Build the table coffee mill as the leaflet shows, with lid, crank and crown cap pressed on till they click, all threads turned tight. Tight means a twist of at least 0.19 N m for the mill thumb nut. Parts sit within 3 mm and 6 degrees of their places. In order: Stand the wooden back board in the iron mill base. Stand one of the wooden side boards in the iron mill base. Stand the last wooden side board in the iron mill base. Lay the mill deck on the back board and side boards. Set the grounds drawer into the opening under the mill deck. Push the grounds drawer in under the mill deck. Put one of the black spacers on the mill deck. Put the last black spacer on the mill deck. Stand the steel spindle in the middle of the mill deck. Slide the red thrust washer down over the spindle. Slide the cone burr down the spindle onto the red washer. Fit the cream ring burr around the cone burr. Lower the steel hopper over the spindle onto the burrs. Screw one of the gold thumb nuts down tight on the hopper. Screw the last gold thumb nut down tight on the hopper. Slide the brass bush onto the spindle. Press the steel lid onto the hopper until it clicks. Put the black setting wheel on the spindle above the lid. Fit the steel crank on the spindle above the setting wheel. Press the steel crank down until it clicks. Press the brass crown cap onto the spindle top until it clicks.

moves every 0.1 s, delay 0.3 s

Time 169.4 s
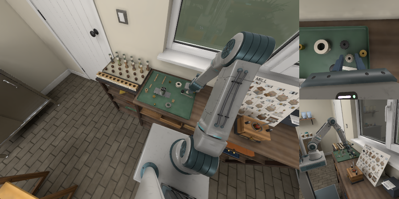C560 R586681382514589543595500469035e570548320

R496483497478469501500
R495486498477468499500
R493490501477468496500
R492494504477468493500e478518523
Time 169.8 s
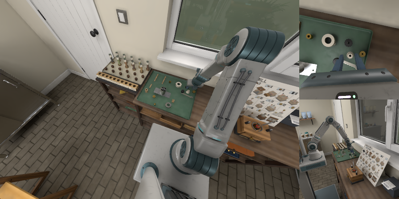C560 R585674381504595531599499490035e568544316

R492500505479469490500e474522526
R494505506480470489500e474524525
R498508504483473488500
R501509502486476488500
